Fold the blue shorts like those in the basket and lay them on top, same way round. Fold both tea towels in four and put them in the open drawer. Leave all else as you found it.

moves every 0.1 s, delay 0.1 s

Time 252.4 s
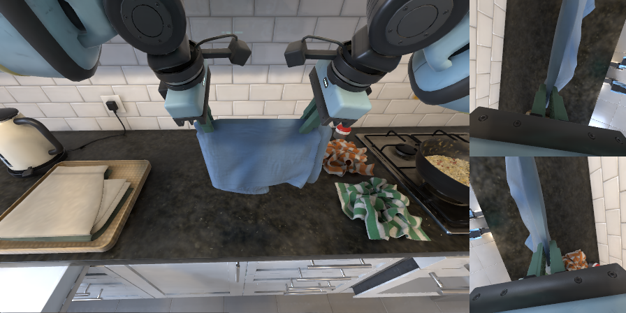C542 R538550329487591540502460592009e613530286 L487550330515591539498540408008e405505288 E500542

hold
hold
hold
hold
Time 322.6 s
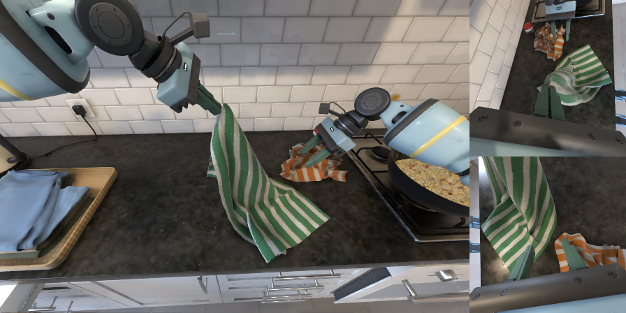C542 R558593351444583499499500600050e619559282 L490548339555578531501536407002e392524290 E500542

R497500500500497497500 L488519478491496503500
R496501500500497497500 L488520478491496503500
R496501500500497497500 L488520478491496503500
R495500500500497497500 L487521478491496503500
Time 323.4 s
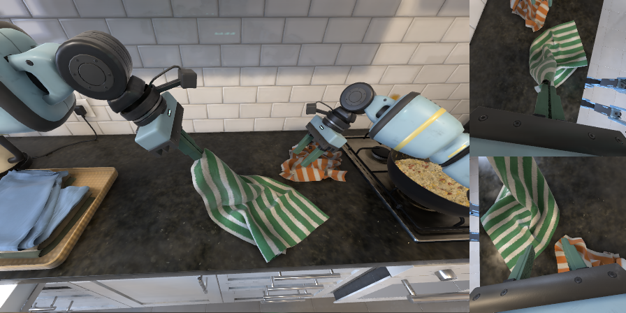C542 R552594351455589494488500599050e612557289 L479567320543589514511510401002e383529285 E500542

R472501500502494493500 L482529476490496506500
R468501500502494493500 L482528477490496506500
R467502499501494493500 L482527478491496505500
R468502499501494493500e474493515 L482527478491496505500e491506493
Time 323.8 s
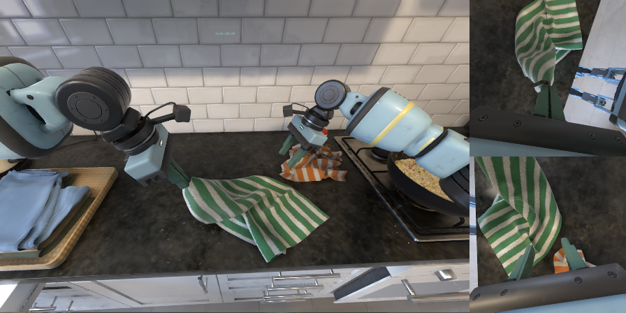C542 R539595351465593493479500598050e602555295 L471580310534594503517497401002e379533282 E500542

R468502500502495493500e474492513 L482525479491496505500
R468502499502495494500e472494512 L483522481492497506500
R466502498503494494500e470494511 L483522482493498505500
R465505497503494493500 L483523482493498505500
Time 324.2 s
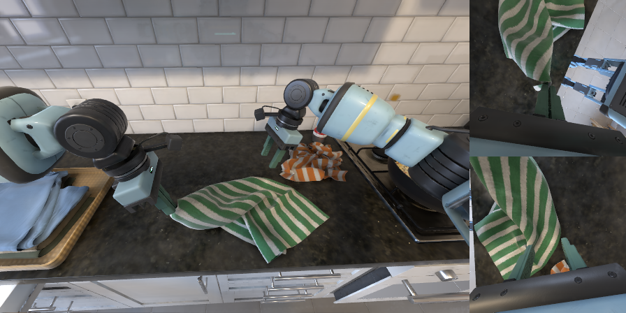C542 R525595351475597493471500596050e590552301 L463590301526596493522487403002e375535279 E500542

R463505497503494493500 L483521483493497505500
R462504497503495493500 L483520483493497505500
R460505496503495493500 L483520484493498505500
R462505495502495494500 L484518486493498505500
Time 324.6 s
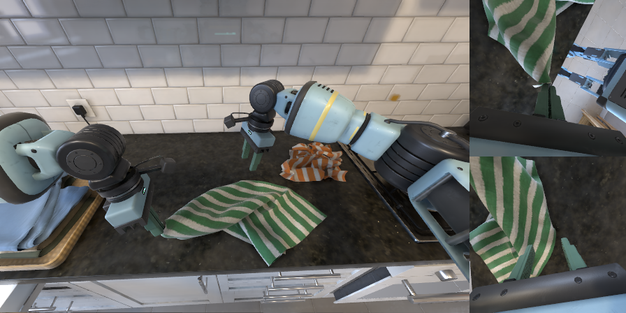C542 R509597350487599495463500593050e573550305 L456600294520597484527479406002e372540276 E500542

R476503497501496496500 L490511491
R492501499
hold
hold
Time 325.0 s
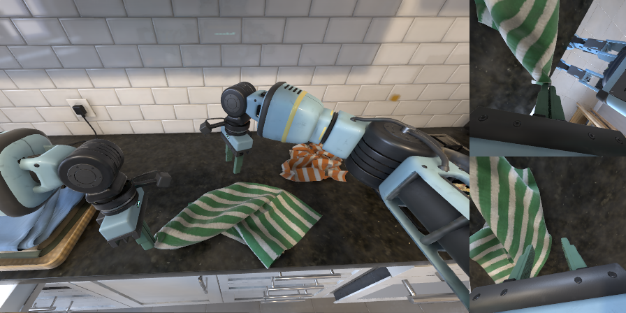C542 R500599349492600496459501591050e566550305 L452604291517596480529475408002e371541275 E500542

hold
hold
R499500500
R499500500 L500500500
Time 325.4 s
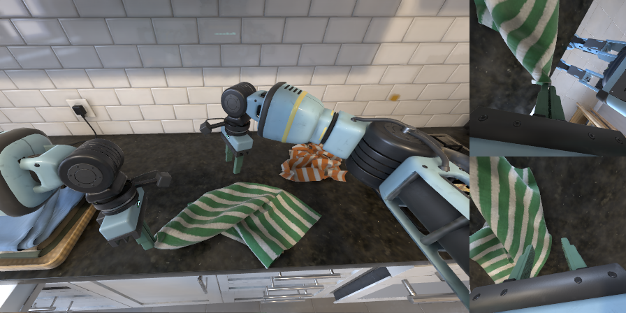C542 R500599349492600496459500591050e566550305 L452604291517596480529475408002e371541275 E500542

hold
hold
hold
R517503493500504499497e521499499
R534506485501507498500e541501497
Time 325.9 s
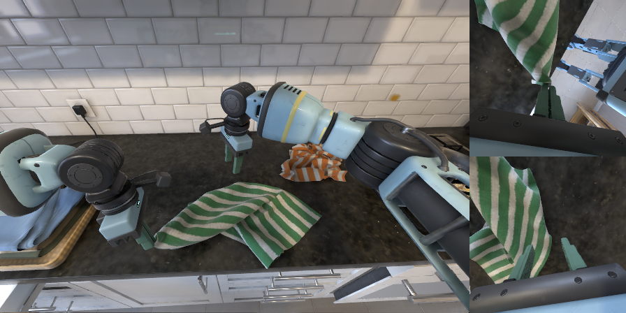C542 R502599347492600496461500592047e570550305 L452604291517596480529475408002e372541275 E500542

R542507481501508498500e548503493
R541507480500508499500e545504490
R540507481499508499500e542503488
R539508481499508498497
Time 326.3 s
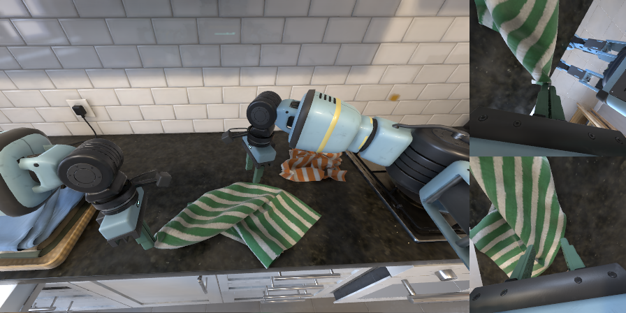C542 R520602339494600498472500596047e589551301 L452604291517596480530475408002e371541275 E500542

R539507481500509498500
R540507481500508498500
R541507481500508498500
R540507481500508498497
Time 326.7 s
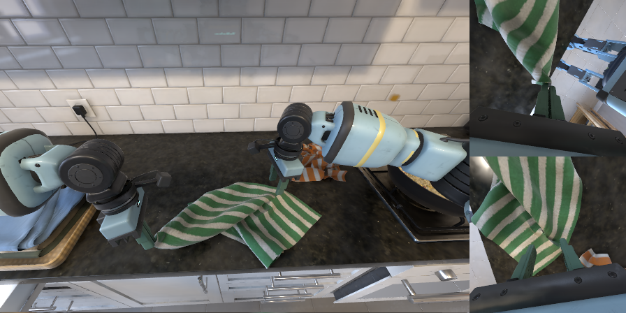C542 R537605331496600500485500599044e606553293 L452604291517596480530475408002e371541275 E500542

R539508481500508498500
R540507481500508498500e532499476
R540507481500508498500e531497474
R537506483500508498500
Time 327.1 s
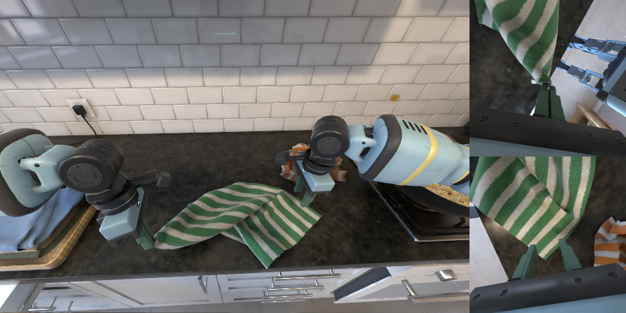C542 R555609322499600500497500600041e621553282 L452603291517596480529475408002e371541275 E500542

R523504489
hold
hold
hold
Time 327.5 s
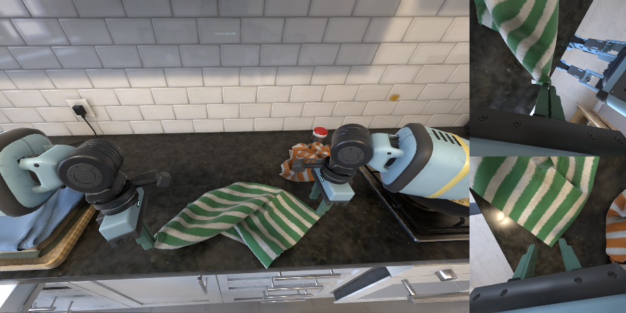C542 R560610319500600500501500600041e625553277 L452603291517596480530475408002e371541275 E500542

hold
hold
R501500500
R501500501
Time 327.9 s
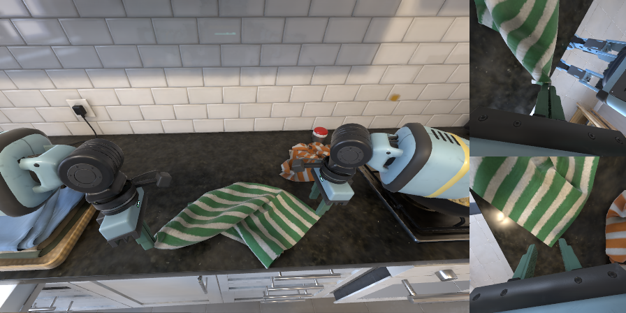C542 R560610319500600500501500600041e625553277 L452603291517596480530475408002e371541275 E500542

R501500501500501500500
hold
hold
R500513501500498500497
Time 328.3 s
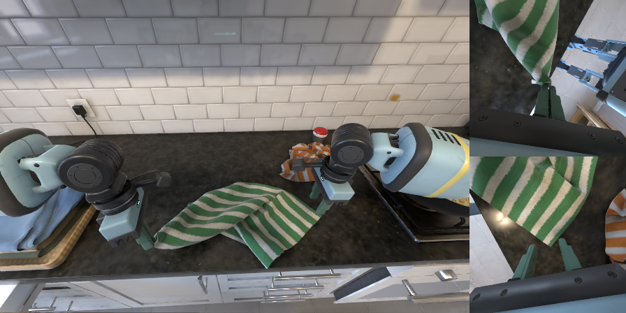C542 R561610319500600500502500600041e625553277 L452603291517596480529475408002e371541275 E500542

R501525503500496500495
R501527503500495500500
R501521503500495500500
R500516501
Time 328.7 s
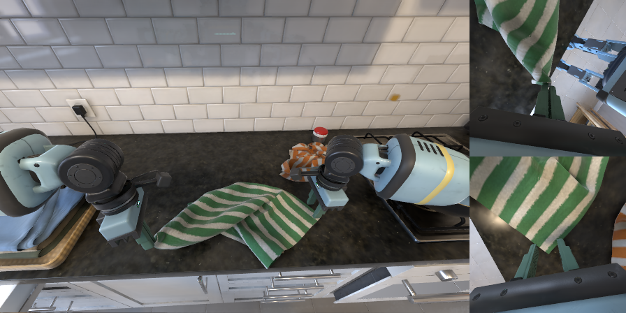C542 R561620321500600500495500600036e624558277 L452603291517596480530475408002e371541275 E500542

R500513500
R500510500
R500509500
R500506500
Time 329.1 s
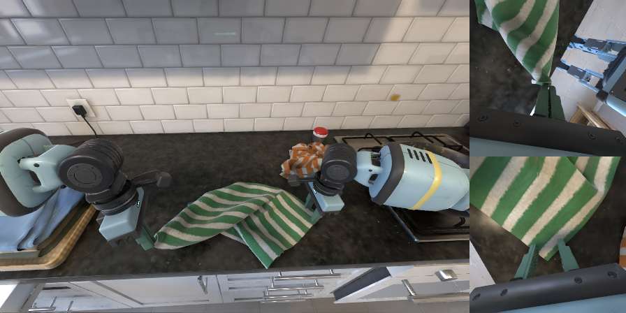C542 R561625321500600500494500600036e624560277 L452603291517596480529475408002e371541275 E500542

R500504500
hold
hold
R500503500499500500495
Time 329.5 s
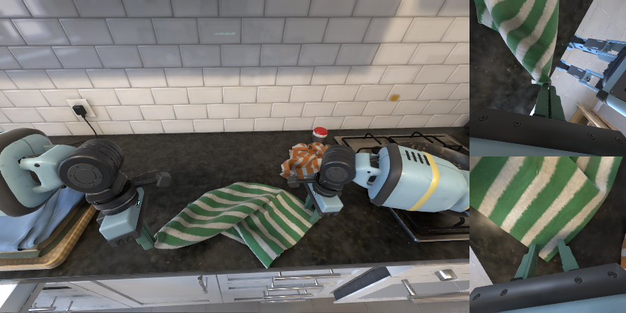C542 R561625321500600500494500600036e624560278 L452604291517596480530475408002e371541275 E500542

hold
R500504499
hold
R500504499500500500496
hold
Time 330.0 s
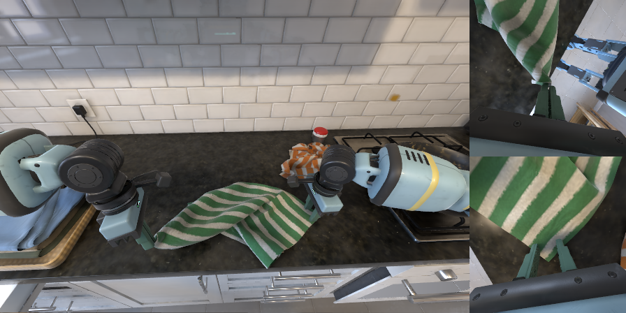C542 R561625321500600500494500600028e624560278 L452604291517596480529475408002e371541275 E500542

R500504499499500500495
hold
R501504499499500500496
hold
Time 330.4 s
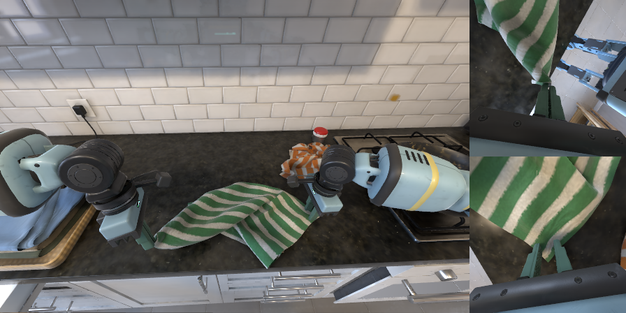C542 R561625321500600500494500600020e624560278 L452604291517596480529475408002e371541275 E500542

R501505499499500500495
hold
R501505499499500500496
hold
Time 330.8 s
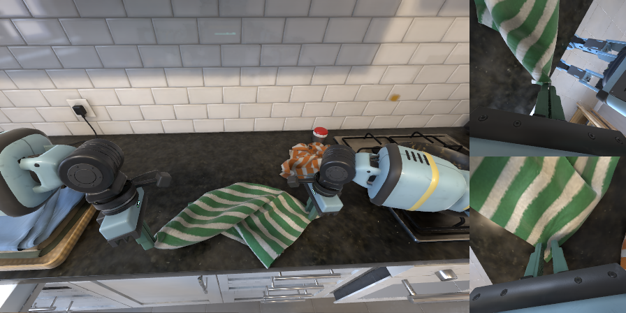C542 R561625321500600500494500600012e624560278 L452604291517596480529475408002e371541275 E500542

R501506499499500500497
hold
R501506499499500499497
hold
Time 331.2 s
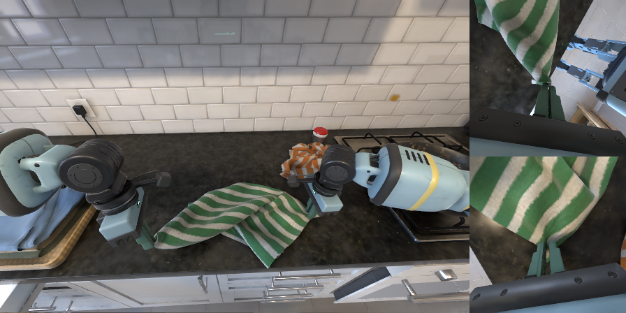C542 R561625321500600500494500600003e624560278 L452604291517596480529475408002e371541275 E500542

hold
hold
R501507499
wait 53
R499495499501501502500 L496494508503501499500
R498483500502501504500 L493488515506503498500
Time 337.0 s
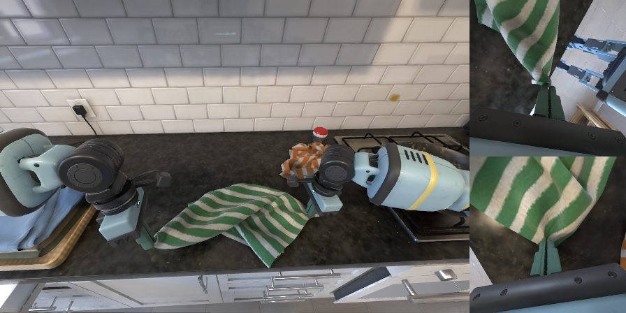C542 R561625321500600500494500600001e624560277 L452603291517597480529476407002e371541274 E500542

R496472503503501505500e507486495 L491485517507504498500
R496476502502501504500 L493488513506503498500
hold
R500499500
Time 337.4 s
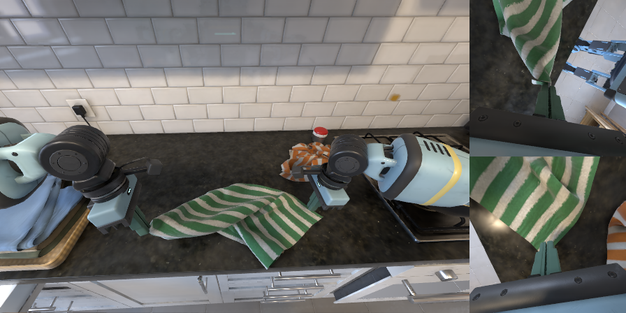C542 R560615322494600504496496600001e626556276 L449598297519597488524484404002e369539271 E500542

R500501500500500500500
hold
R500500500 L500500500
hold
hold
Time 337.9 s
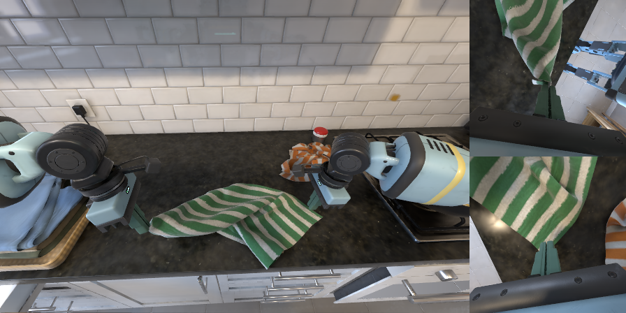C542 R560615321494600504496496600001e626556276 L449598297519597488524484404002e369539271 E500542

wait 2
R499504499499500499516
R498507498498499498532
R498508498498499497500
R499508499499500497530
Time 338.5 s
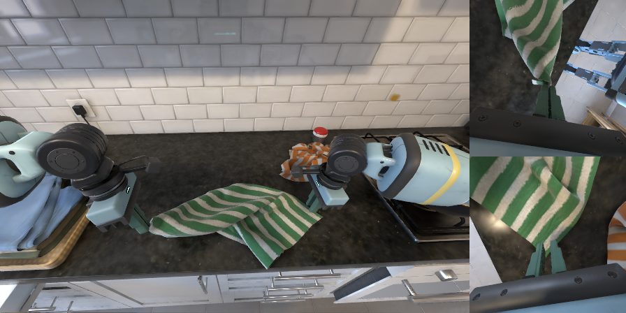C542 R559617321496600502495498600026e624557277 L449598297519597488524484404002e369539271 E500542

R500508499499500497500
R500508499499499498500
R500508500499499499500
R500508500
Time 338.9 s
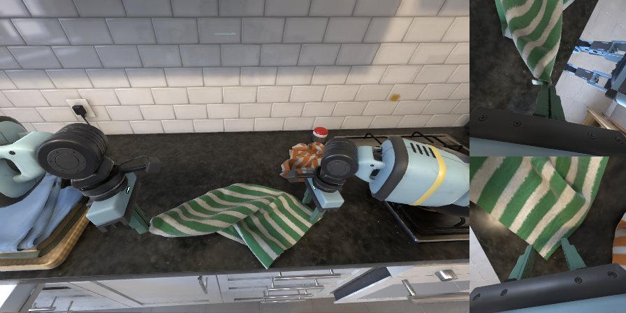C542 R559620321500600500494500600049e623558279 L449598297519597488524484404002e369539271 E500542

R500508500
R500509500
R500508500
R500507500
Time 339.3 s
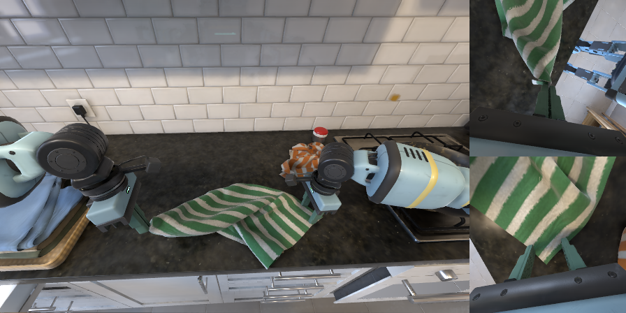C542 R559624321500600500494500600049e623560279 L449598297519597488524484404002e369539271 E500542

R500505500
hold
hold
hold
hold
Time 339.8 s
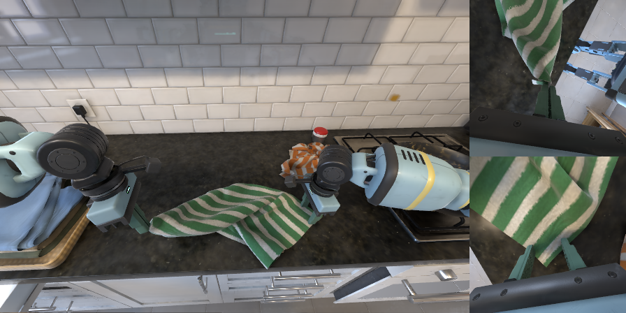C542 R559625321500600501494499600049e623560279 L449598297519597488524484404002e369539271 E500542

R500504499499500500495
R500504500499500500490
hold
R500504499499500500497
hold
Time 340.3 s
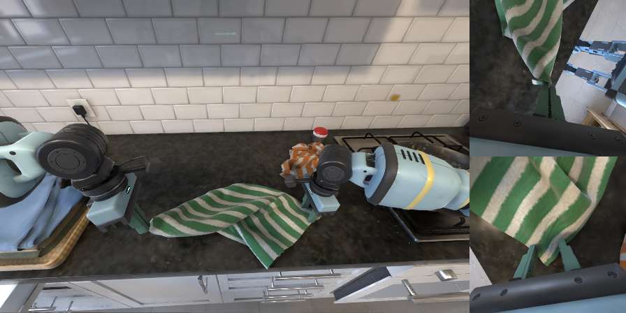C542 R559625321500600500494500600036e623560279 L449598297519597488524484404002e369539271 E500542

R500505499499500500494
hold
R500505498499500500497
hold
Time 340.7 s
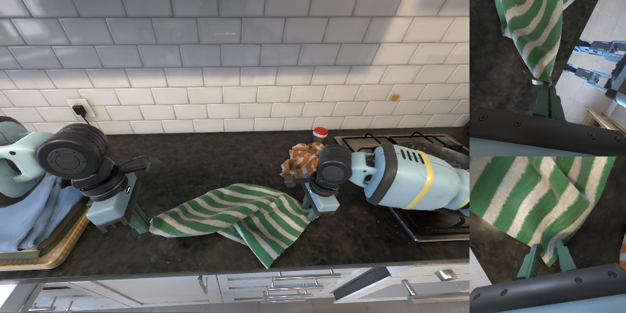C542 R559625321500600500494500600028e622560279 L449598297519597488524484404002e369539271 E500542

R501505498499500500494
hold
R501506499499500499496
hold
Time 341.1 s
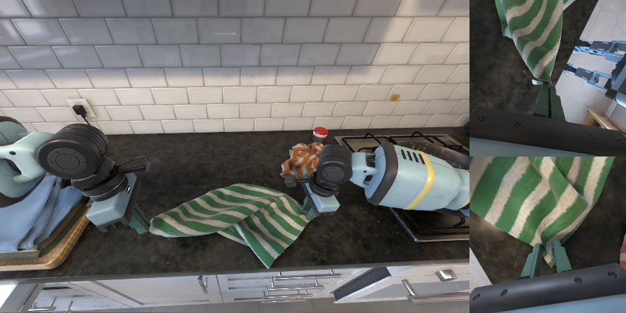C542 R559625321500600500494500600019e622560279 L449598297519597488524484404002e369539271 E500542

R501506498499501500495
hold
hold
hold
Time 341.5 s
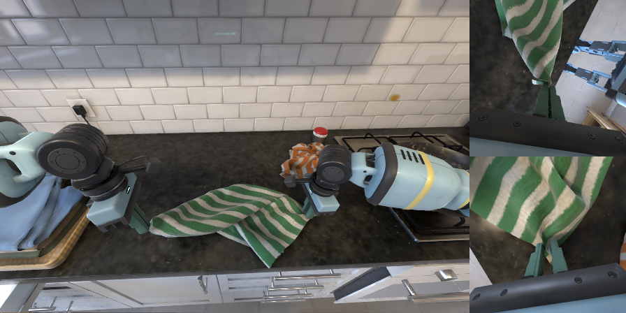C542 R559625321500600500495500600014e623560279 L449598297519597488524484404002e369539271 E500542

R501507498499500500495
R501507498499499500493
hold
R501508498498500499500
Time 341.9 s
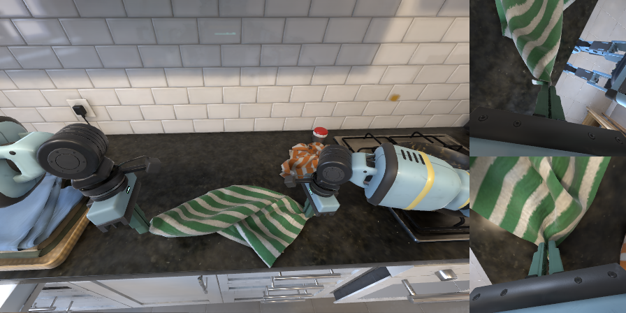C542 R559625321500600501494499600006e623560279 L449598297519597488524484404002e369539271 E500542

hold
hold
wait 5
R501507498 L501499501501500500500
R501504498 L502497502502501500500
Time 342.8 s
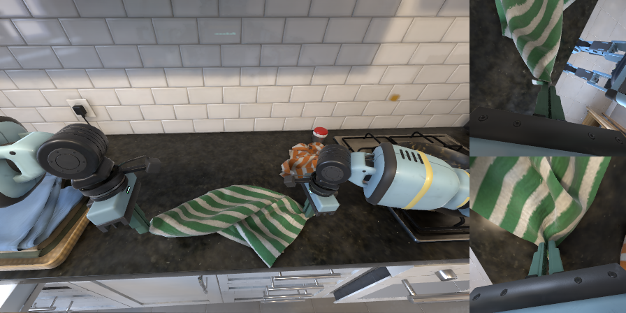C542 R559625321500600500494500600006e622560279 L449598297519597489524484404002e369539271 E500542

R500501497 L502496504502501499500
R499496498499500501495 L502495505502501499500
R498489499500500502500 L500493506503501499500
R497482501502501504500 L499491506504502499500
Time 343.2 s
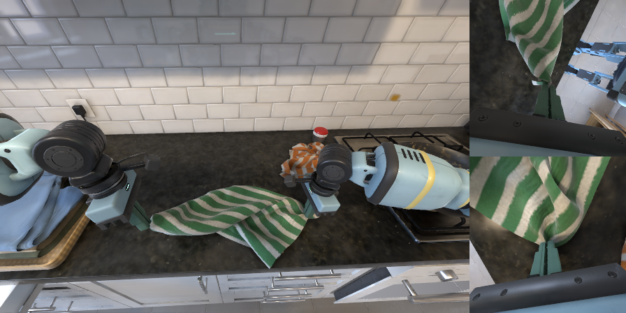C542 R558622320499600499494501600002e623560279 L449595299520598492523487403002e368539271 E500542

R495476501502501505500 L497489508504502499500
R495473501501501504500 L497489509503502499500
R497483501501501502500 L498493506502501499500
R499495501
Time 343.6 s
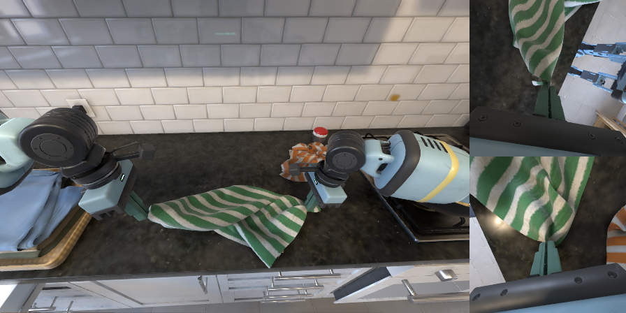C542 R557613321494600502496498600002e624556277 L448591302522597496520492402002e368538270 E500542

hold
hold
hold
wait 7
R498485502502500502500e503491498 L496492508504502499500
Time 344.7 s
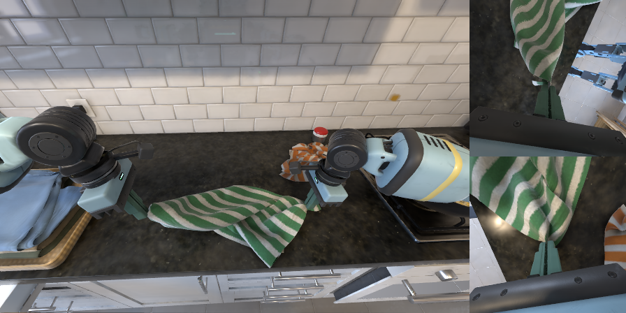C542 R557613321493600502496497600002e624556277 L448591302522597496520492402002e368538269 E500542

R497471505505500504500e505486496 L493484516507504498500
R496464507506500505500e506486495 L491480519509504498500
R497467508505500505500e504489496 L492481519509503498500
R497466510506500505500e503489497 L493480520509504498500
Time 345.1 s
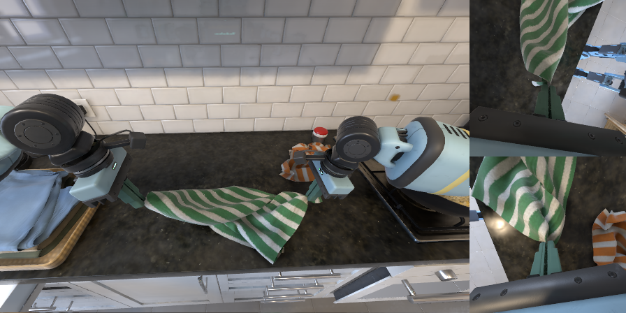C542 R555601323488599509496490599002e626551276 L446584309525597505515501401002e366536266 E500542

R496466510506500505500e502489498 L493480521509504498500
R496468510506500505500e502490498 L493481521509504498500
R497467510506500505500 L494480522510503498500
R497469511506500505500 L495480522509503499500
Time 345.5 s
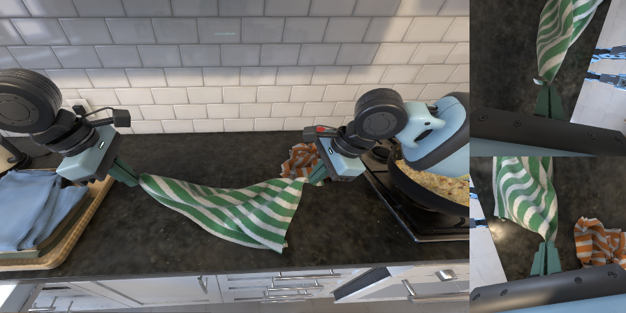C542 R554586327480596518497481598002e627546275 L443576318528594516510514401002e365535264 E500542

R497470513507499504500 L495480523509503499500
R496470514508499504500 L495480523509504499500
R496469514508500505500 L494480524509504498500
R496470515507500505500 L495480525508503498500
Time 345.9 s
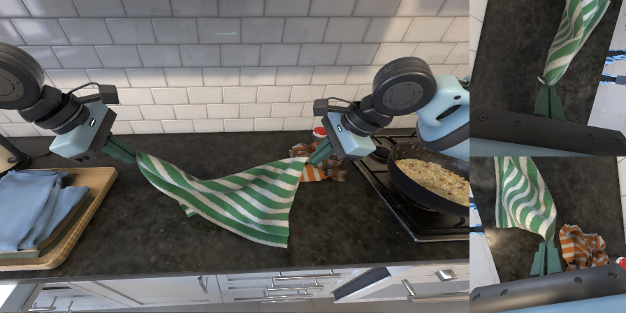C542 R552573333474592528498471596002e627543275 L440567328531591527505527404002e365534265 E500542

R496471517507499505500 L496480525508503499500
R497471518508499505500 L496479526509503499500e504493504
R497471518508499505500 L496479526509503499500
R497471518507499505500 L496479527509503499500
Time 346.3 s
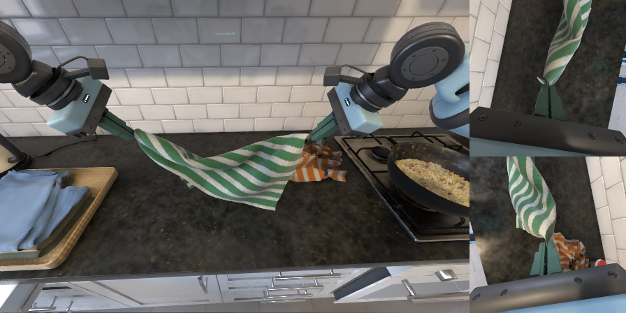C542 R551560340467587537499460592002e626540276 L439558339535586537501539408002e367532267 E500542

R496475518507500504500e496492504 L496482526508503499500
R497484512505500502500 L498488516505502499500
hold
L500498500
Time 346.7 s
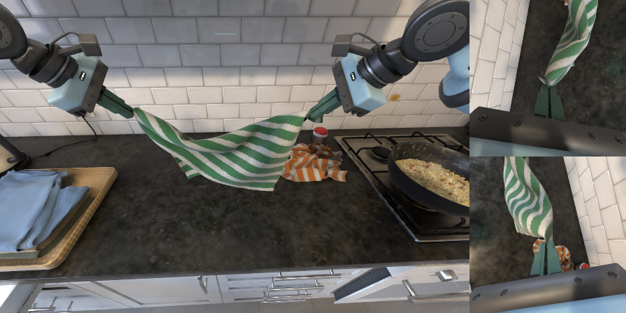C542 R550551346463582544500453588002e624538277 L438551347538582543498547412002e369531269 E500542

hold
hold
hold
hold
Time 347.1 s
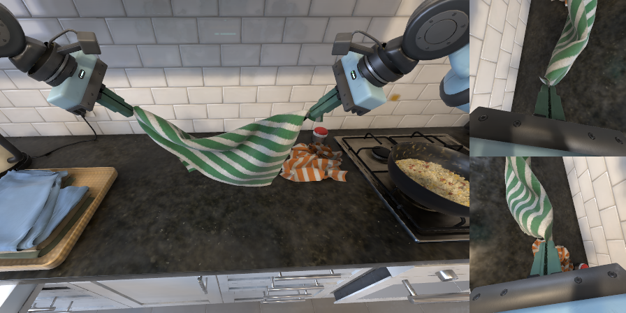C542 R550551346463582544500453588002e624538277 L438551347538582543498547412002e369531269 E500542

R500501500
hold
hold
hold
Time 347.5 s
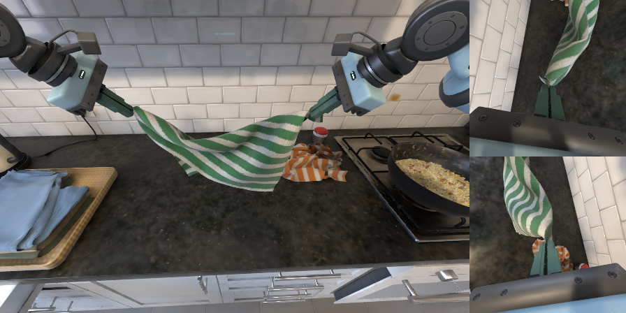C542 R550551346463582544500453588002e624538277 L438551347538582543498547412002e369531269 E500542

hold
hold
hold
hold
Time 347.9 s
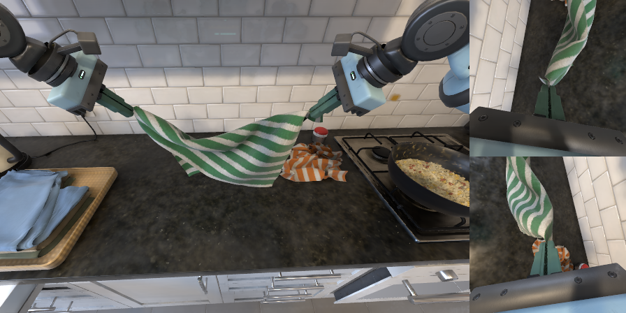C542 R550551346463582544500453588002e624538277 L438551347538582543498547412002e369531269 E500542

hold
hold
hold
hold
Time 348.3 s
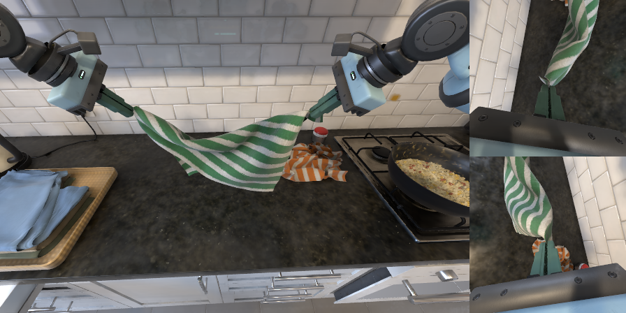C542 R550551346463582544500453588002e624538277 L438551347538582543498547412002e369531269 E500542

hold
hold
hold
hold
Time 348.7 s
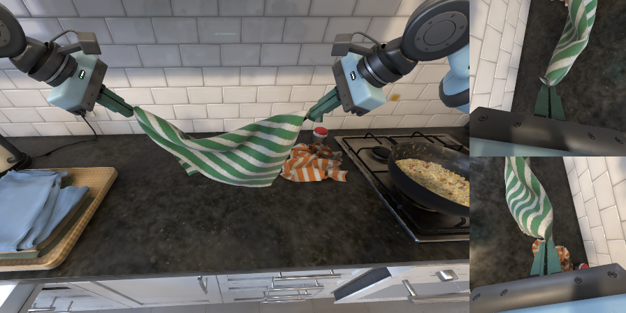C542 R550551346463582544500453588002e624538277 L438551347538582543498547412002e369531269 E500542

hold
hold
hold
hold
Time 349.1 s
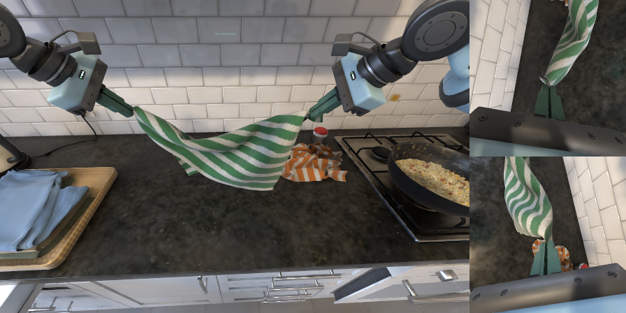C542 R550551346463582544500453588002e624538277 L438551347538582543498547412002e369531269 E500542

hold
hold
hold
hold
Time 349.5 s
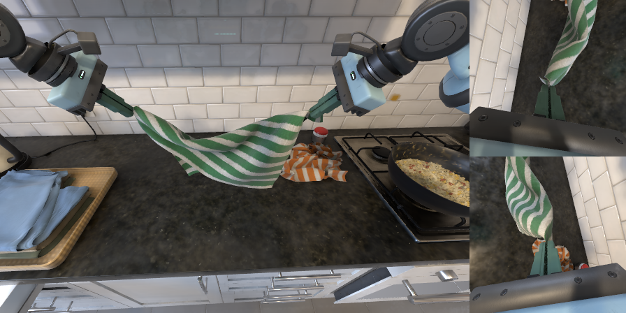C542 R550551346463582544500453588002e624538277 L438551347538582543498547412002e369531269 E500542

hold
hold
hold
hold
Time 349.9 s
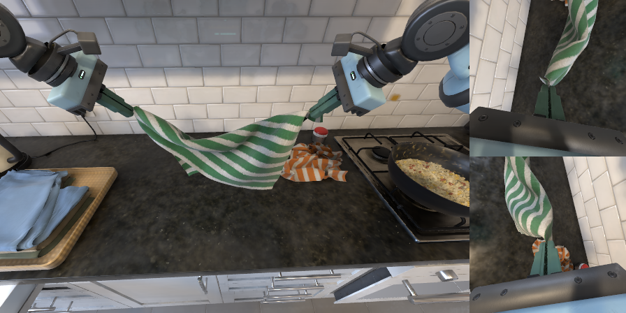C542 R550551346463582544500453588002e624538277 L438551347538582543498547412002e369531269 E500542

hold
hold
hold
hold
R497500512501500501500 L491500512501500500500
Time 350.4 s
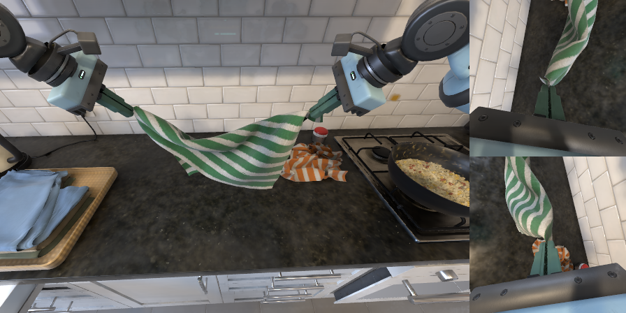C542 R550551346463582544500453588002e624538277 L438551347538582543498547412002e369531269 E500542

R493500523502500501500 L482501523502500500500
R492502525502501500500 L479502524503500500500e501501502
R493502520503501500500 L482502520503500500500
R495501512503500500500 L487501513503500500500
